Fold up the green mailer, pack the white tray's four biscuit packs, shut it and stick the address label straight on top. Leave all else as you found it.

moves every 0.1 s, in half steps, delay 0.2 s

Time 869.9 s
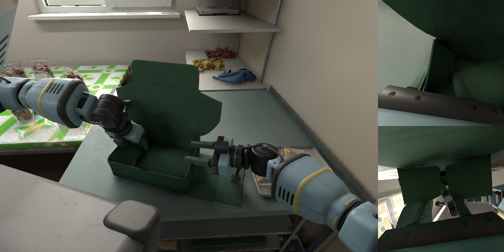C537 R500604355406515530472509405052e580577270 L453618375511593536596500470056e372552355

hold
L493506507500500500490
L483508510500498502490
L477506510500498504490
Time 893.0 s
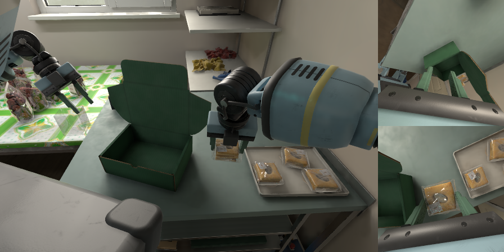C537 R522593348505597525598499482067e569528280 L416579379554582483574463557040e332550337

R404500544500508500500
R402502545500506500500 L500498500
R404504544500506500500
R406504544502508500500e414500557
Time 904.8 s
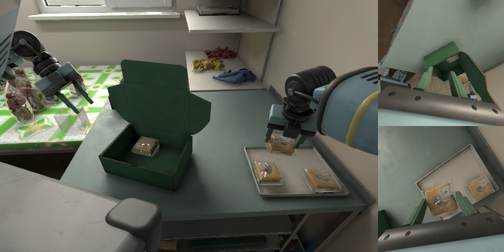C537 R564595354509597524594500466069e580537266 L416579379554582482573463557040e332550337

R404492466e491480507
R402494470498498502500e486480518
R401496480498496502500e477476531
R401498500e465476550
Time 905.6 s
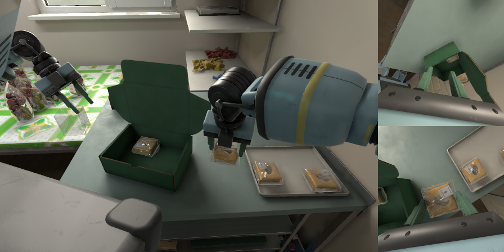C537 R521593347509597524595499468069e567527280 L416579379554582482574463557040e332550337

R406502542500498502500e433494567
R408502544e426496564
R411504548502498500500
R418512557
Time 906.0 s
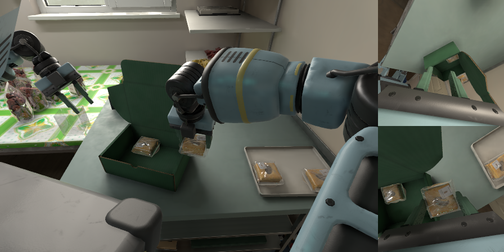C537 R500593356508597524595500470069e552525296 L416579379554582483574463557040e332550337

R430514560
R458510539
hold
R502500500
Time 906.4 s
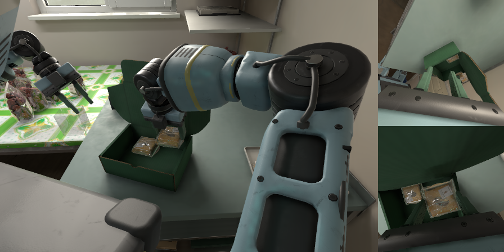C537 R483596367508597524595499470069e537528306 L416579380554582482573463557040e332550337

hold
hold
hold
R502526502
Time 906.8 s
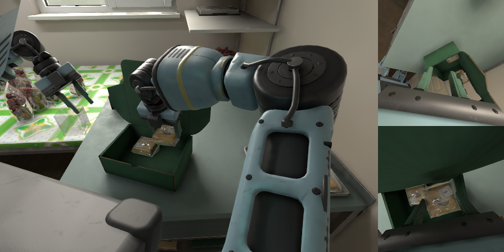C537 R482596368508597525595500470069e537528306 L416579379554582483574463557040e332550337

R502552502
R500562502e497522510
R500560502
R500550504
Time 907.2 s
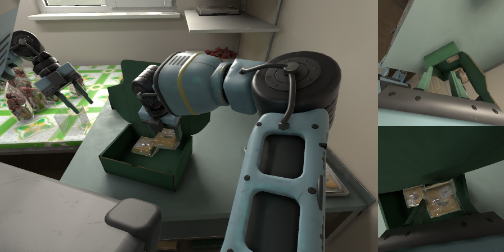C537 R483604368508597525595500470069e537532308 L416579379554582483573463557040e332550337

R503542506
R505530508
R503524510
R503520508
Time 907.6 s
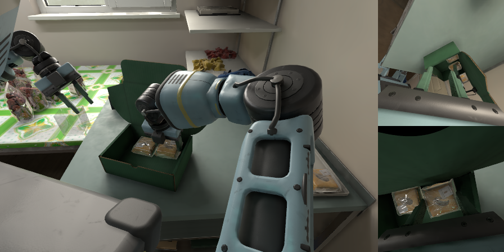C537 R483614369508597525595500470069e536537310 L416579379554582483573463557040e332550337

R502520504
R500512502
hold
hold
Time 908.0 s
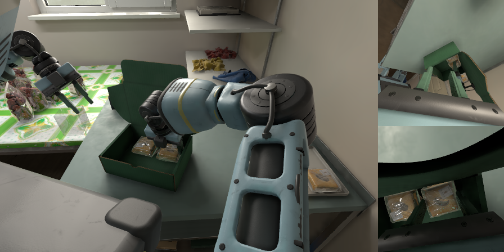C537 R484619370508597525595500470069e536539311 L416579379554582483573463557040e332550337

R500500500500500500518
hold
hold
hold
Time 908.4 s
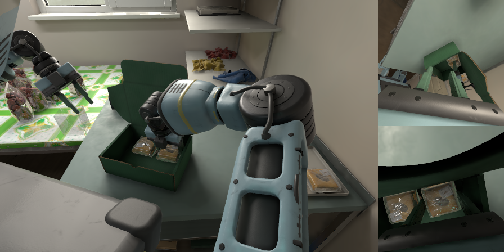C537 R483619370508597525595500470087e535539311 L416579379554582482573463557040e332550337

R500498500
R500492500
R497468492
R494432481
R493408471
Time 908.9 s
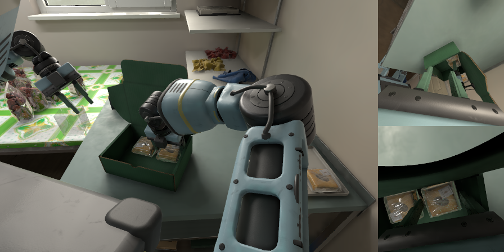C537 R483617370508597525595500470087e536538310 L416579380554582482573463557040e332550337

R496404464e511440471
R518422462
R552450458
R580474457498512502500
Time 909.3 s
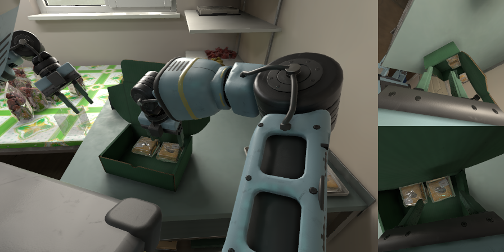C537 R483598364508596525595500470087e540526304 L416579379555582482573463557040e332550337

R590490460496532504500
R594498460494544503500e555492450
R592500460494548503500e549492451
R592500460496550502500e549498449
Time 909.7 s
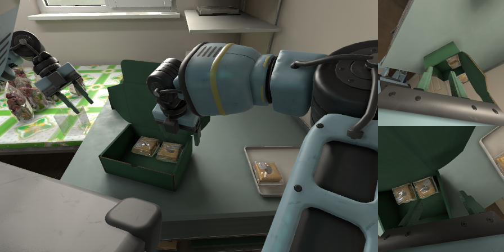C537 R500593355510597522590501456087e554524293 L416579379554582482573463557040e332550337

R594500460498548500500e547502449
R597502464498548500500e543504449
R597502470498550498500e545518453
R596510480498548498500e543536465
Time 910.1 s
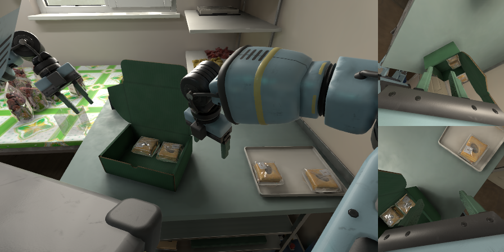C537 R521593346516598515567501426087e565524281 L416579379554582483573463557040e332550337

R598516498500548498500e532530475
R600520510502548496500e518520484
R598522514501548494500e510516495
R588534513502542496500
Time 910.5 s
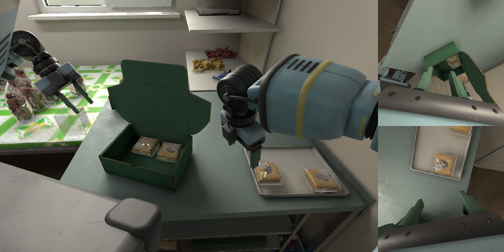C537 R543595344521597507535500406087e573530275 L416579379554582483573463557040e332550337

R574552512502532496500
R549552507502520496500
R521526504502508498500
hold
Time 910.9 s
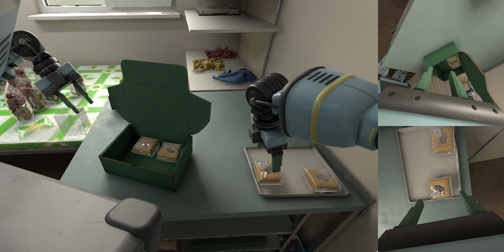C537 R561604346525597501507499400087e575536275 L416579379554582483573463557040e332550337

hold
hold
hold
R502516504
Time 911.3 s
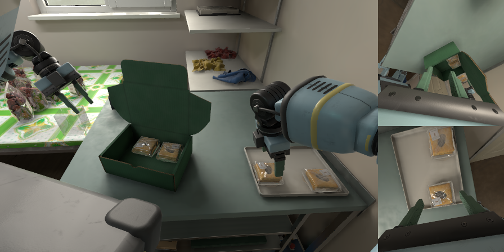C537 R562606346526597501505500400087e575536275 L416579379554582483573463557040e332550337

R503534506500498500500
R502538504
R500532502
R500526500
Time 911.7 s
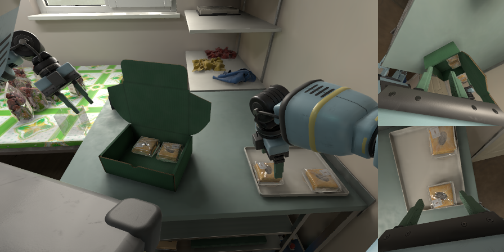C537 R563611347526597501506500400087e575539277 L416579379554582482573463557040e332550337

R500522500
R500520500
R500518500
R500512500
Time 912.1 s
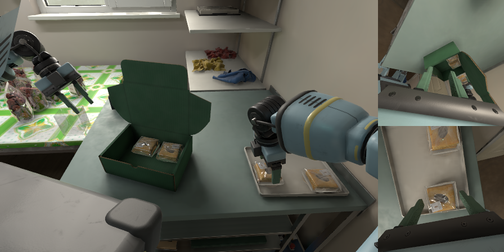C537 R563616347526597501506500400087e575541278 L416579379554582483573463557040e332550337

hold
hold
R500500500500500500497
R500500500500500500496
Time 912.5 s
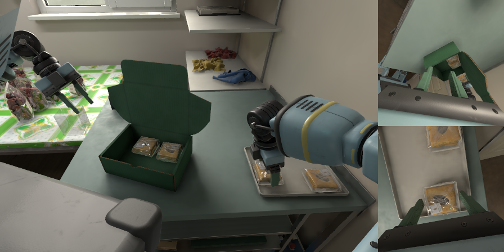C537 R563618347526597502506500400087e575542278 L416579379554582483573463557040e332550337

Re496492502
R500500500500500500497
hold
R500498500500500500497
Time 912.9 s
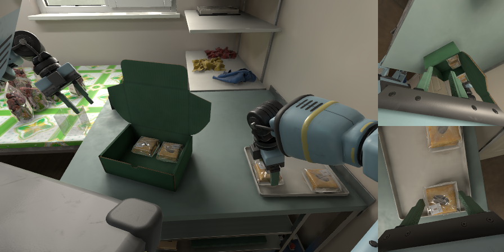C537 R563619347526597501506500400080e575541278 L416579379554582482573463557040e332550337

hold
R500500500500500500497
hold
R500500500500500500497
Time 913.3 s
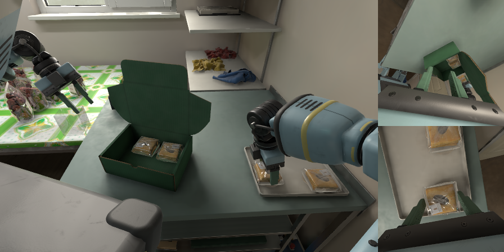C537 R563618347526597501506500400074e575541278 L416579379554582483573463557040e332550337

hold
R500500500500500500497
hold
hold
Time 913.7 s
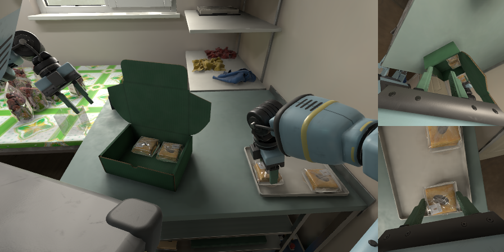C537 R563618347526597501506500400069e575541278 L416579379554582482573463557040e332550337

R500500500500500500497
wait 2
R498454500
R496410498500498500500
R477400496500488502500
R455416491498478502500
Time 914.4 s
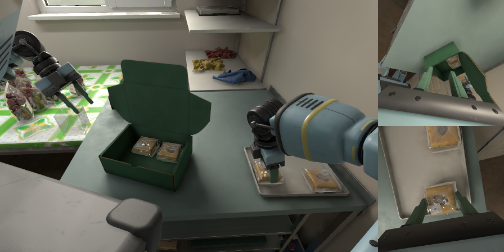C537 R563611348526597502506500400068e575537276 L416579380554582482574463557040e332550337

R430440487496470502500e489466495
R408468484496464504500e486472503
R398482485498462504500e485480512
R396488487498460502500e480482520
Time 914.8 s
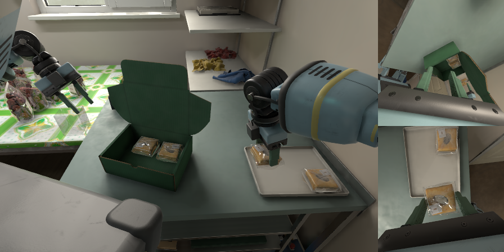C537 R551595345524597505525499403068e573530275 L416579379554582482573463557040e332550337

R395492493500460502500e473482529
R396496501500462502500e468486538
R394498509500462502500e461490546
R395502511500462502500e455490549
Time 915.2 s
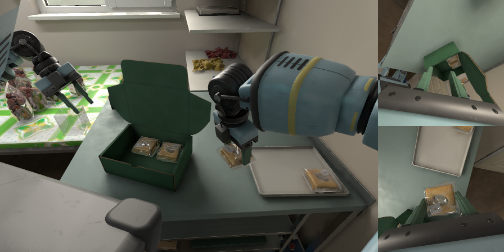C537 R528593342519597512553500415068e567526281 L416579379554582482574463557040e332550337

R395504513500462502500e449492552
R395502515500460500500e445494552
R395502515502460500500e441496550
R395502515504462500500e435498549
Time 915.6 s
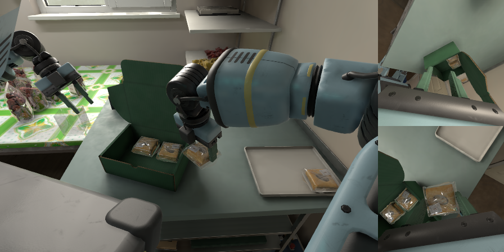C537 R504593345514598517575500434068e555524292 L416579379554582483574463557040e332550337

R398504521504462498500e433500547
R398506525504464498500e429506548
R401506531502472498500e422506544
R399508535502482500500
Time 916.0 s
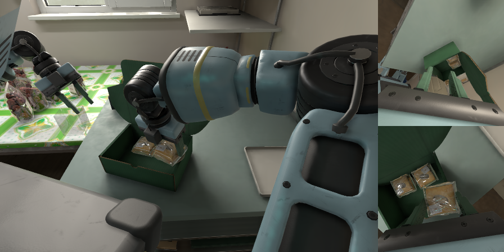C537 R481594349510597522591500459068e540524303 L416579379554582482574463557040e332550337

R399510535502492500500
R407508532
R444504518
R483500506
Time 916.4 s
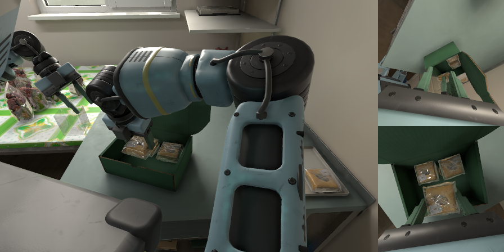C537 R459596355508597524595499470068e520527311 L416579379554582482574463557040e332550337

hold
hold
hold
hold
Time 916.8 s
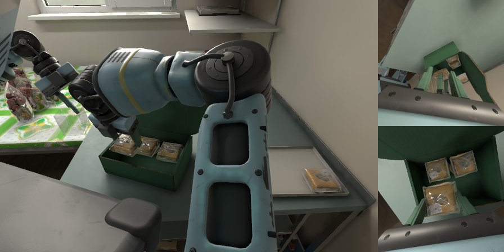C537 R454596357508597524595499470068e518528312 L416579379554582483574463557040e332550337

R502526502
R502552504
R500562504
R500558502e495522509
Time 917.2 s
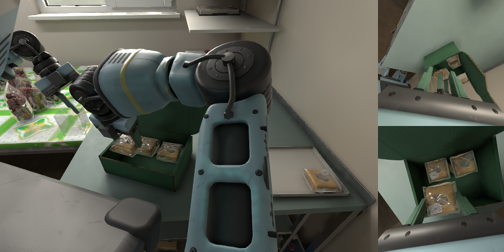C537 R454600357508597524595499470068e518531313 L416579379554582483573463557040e332550337

R500550500
R502540502
R502530504
R500524504
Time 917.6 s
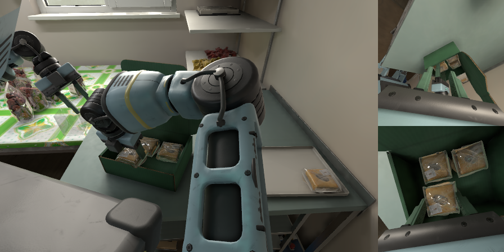C537 R454612358508597525595499470068e517536315 L416579379554582483573463557040e332550337

R500522502
R500522502
R500514500
hold
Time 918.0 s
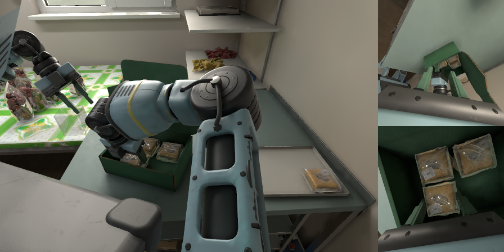C537 R454618358508597524595500470068e516539316 L416579379554582483573463557040e332550337

hold
R500502500500498500520
hold
hold
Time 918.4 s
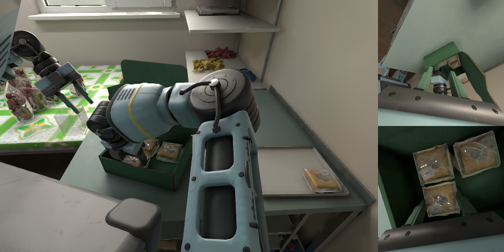C537 R454618358508597525595500470068e516539316 L416579379554582483573463557040e332550337

hold
R500498500
R500492500
R500482500
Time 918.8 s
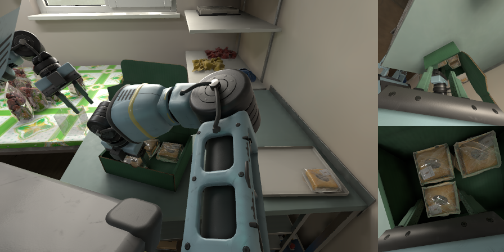C537 R454619358508597525596500471087e517539316 L416579379554582482573463557040e332550337

R500448498
R502412496
R507398493
R521406490e524448475
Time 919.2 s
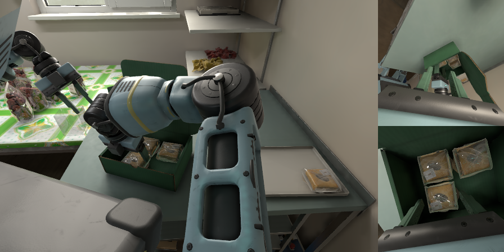C537 R454607358508597525596500471087e518534314 L416579380554582482573463557040e332550337

R553438486e551460470
R584470481e577478468
R600492477e591490462
R602496479498502500500
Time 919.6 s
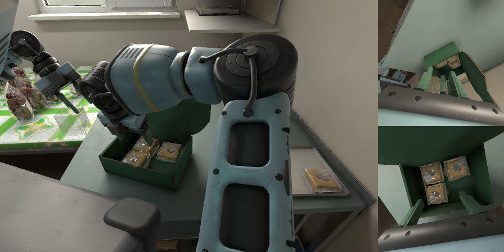C537 R466593355508597525596500471087e529525308 L416579379555582482573463557040e332550337

R602500477498508500500
R600500477498516502500
R600500479496526502500
R602500479496532502500e563502449
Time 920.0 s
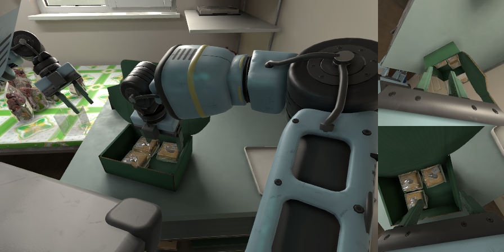C537 R488593351508597524594501465087e549525298 L416579379555582483573463557040e332550337

R602500477496534502500e559500446
R602498477496536500500e555504446
R602500479498536500500e551508446
R602502479498534500500e548512445
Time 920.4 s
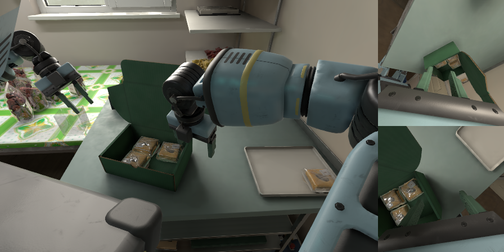C537 R511592346512598519582501442087e562526286 L416579379555582483573463557040e332550337

R601500481498534500500e543514447
R601502483498536500500e537516452
R603506489498536498500e532516456
R604510495500534498500e526516463
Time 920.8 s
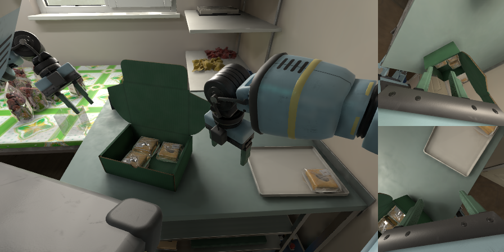C537 R534593342516598513563500422087e573530275 L416579379555582483573463557040e332550337

R604510497500534498500e523518467
R602508497500534498500e519518472
R602512495500534498500e516516476
R602508497502534498500
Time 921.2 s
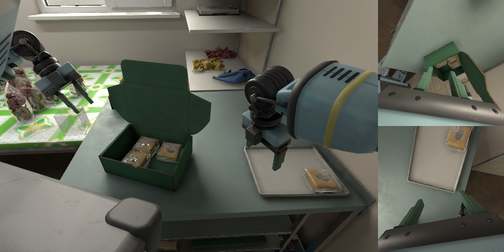C537 R557595341520598508540499409087e578534267 L416579379554582482573463557040e332550337

R604510497502536496500
R604512497502536496500
R604510497502534496500
R600514497501532494500e500506504
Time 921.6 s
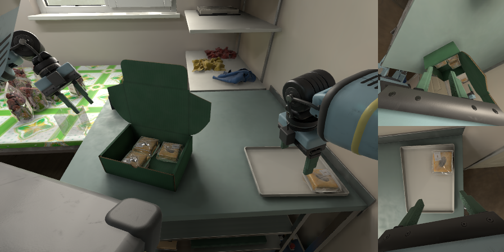C537 R580598341523597503514499401087e581537263 L416579379554582483573463557040e332550337

R586534497500524496500
R568546499502512498500
R540534500502504498500
hold
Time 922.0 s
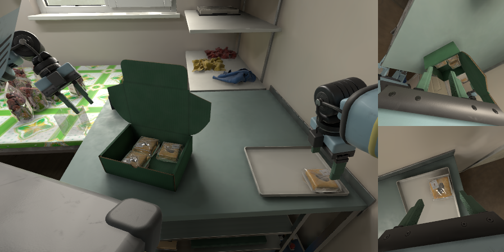C537 R599604340525597499496500400087e581541265 L416579379554582483573463557040e332550337

hold
hold
hold
R500502500
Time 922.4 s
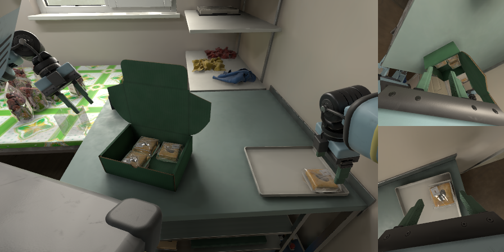C537 R601606340526597499496500400087e581542265 L416579379554582483573463557040e332550337

hold
R500502500
hold
R500502500
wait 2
R500518502500502500500
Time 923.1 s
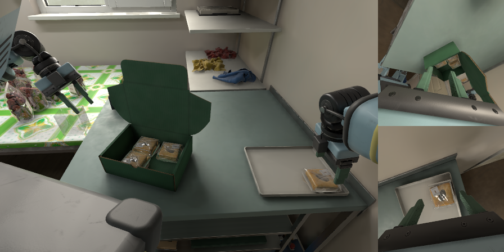C537 R601606340526597499496500400087e581542265 L416579379554582482573463557040e332550337

R502534502500504500500
R502538502500504500500
R502532502500502500500
R502526500
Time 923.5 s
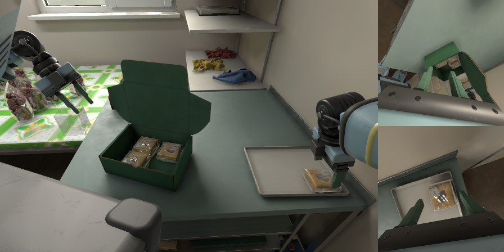C537 R601612341526597499494500400087e581544266 L416579379554582482573463557040e332550337

R500520500
R498520500
R500520500
R500512500
